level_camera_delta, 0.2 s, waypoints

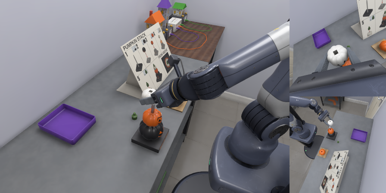R 31 397 492, -59 63 50, 66 1 75, 56. Base. Camera 630, 2 63 78, 100 -3 0

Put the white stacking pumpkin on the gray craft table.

R475530463500501500487 B500500500
